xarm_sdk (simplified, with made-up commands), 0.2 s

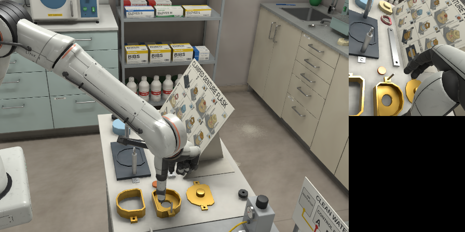R 571 -184 105, 0 0 -100, 66 75 0, 108, tips 22 2 177, 34 131 178, 9 131 178, -14 57 94, -30 56 84. Base. Camera 225 -909 824, 37 77 -52, 91 -40 6
arm.set_servo_cartesian([571.1, -183.8, 105.3, 179.9, 0.0, 138.8])
arm.set_gripper_position(671)
arm.move_thumb(21.7, 2.0, 176.5)
arm.move_index(33.6, 130.9, 178.2)
arm.move_middle(8.6, 130.9, 177.9)
arm.move_ring(-14.3, 57.1, 93.7)
arm.move_little(-30.2, 55.5, 84.5)
base.move(0.0, 0.0, 0.0)

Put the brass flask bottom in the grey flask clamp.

arm.set_servo_cartesian([569.9, -182.4, 96.4, 179.9, 0.5, 138.3])
arm.set_gripper_position(672)
arm.move_thumb(21.7, 2.1, 176.5)
arm.move_index(33.9, 131.1, 178.2)
arm.move_middle(8.7, 130.7, 177.9)
arm.move_ring(-14.5, 56.9, 93.9)
arm.move_little(-30.1, 55.1, 85.2)
